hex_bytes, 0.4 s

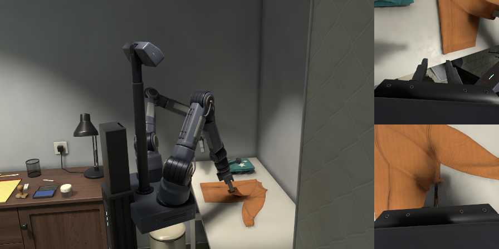R 214 855 1652, 33 93 14, 17 8 -98, 5. L 78 762 1976, 15 91 -40, -14 -38 -91, 38. Base. Camera 1702, -1 29 96, 100 3 0

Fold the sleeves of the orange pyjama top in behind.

7B86A67178A0892581F1B800800800800800800A7B800800800
